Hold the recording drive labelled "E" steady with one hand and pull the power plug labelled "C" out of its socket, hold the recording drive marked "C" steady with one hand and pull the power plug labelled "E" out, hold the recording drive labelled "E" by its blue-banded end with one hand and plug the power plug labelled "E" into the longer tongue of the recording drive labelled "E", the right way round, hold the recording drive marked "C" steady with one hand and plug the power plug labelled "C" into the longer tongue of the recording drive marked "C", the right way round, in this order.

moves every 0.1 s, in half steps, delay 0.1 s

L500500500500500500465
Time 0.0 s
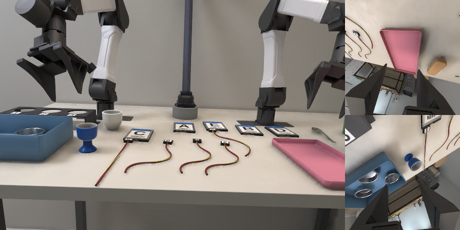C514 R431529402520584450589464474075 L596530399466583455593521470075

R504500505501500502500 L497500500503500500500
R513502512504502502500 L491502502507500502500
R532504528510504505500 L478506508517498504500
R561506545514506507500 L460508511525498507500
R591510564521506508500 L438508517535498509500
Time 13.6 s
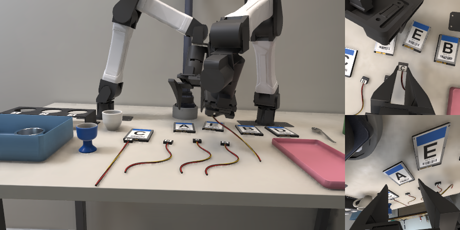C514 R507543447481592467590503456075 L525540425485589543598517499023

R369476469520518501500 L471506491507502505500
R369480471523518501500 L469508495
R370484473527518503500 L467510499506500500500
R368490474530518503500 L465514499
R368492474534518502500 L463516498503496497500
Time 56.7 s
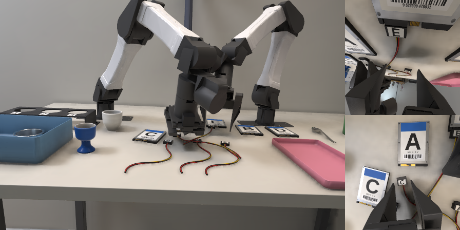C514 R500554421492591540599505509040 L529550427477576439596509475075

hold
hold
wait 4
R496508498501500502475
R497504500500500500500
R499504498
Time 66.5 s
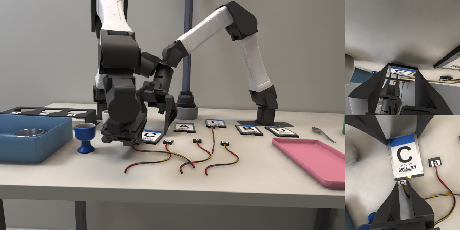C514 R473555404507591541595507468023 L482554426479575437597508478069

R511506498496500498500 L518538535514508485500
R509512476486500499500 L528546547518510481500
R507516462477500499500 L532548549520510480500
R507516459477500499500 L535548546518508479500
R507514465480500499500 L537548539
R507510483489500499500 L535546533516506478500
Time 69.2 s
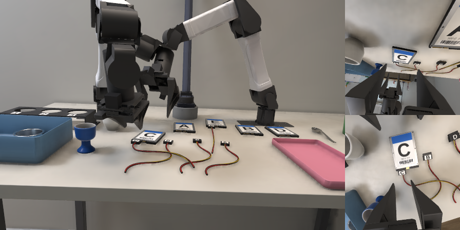C514 R472543399504596528594505468040 L482540430478577440596508475075

R495468491 L498458504
R498480494493502501500
hold
hold
hold
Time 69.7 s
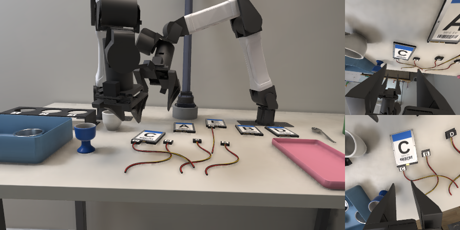C514 R471540398503597524594505466040 L482536431478577440597508475075

hold
R499488496
hold
hold
hold
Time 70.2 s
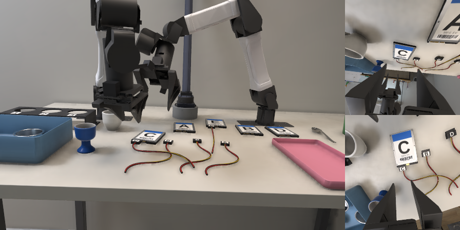C514 R471540398503597524594505466040 L482536431478577440597508475075

hold
hold
hold
hold
hold
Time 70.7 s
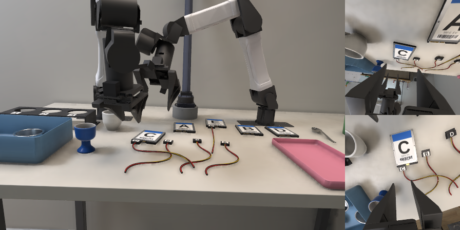C514 R471540398503597524594505466040 L482536431478577440597508475075

done
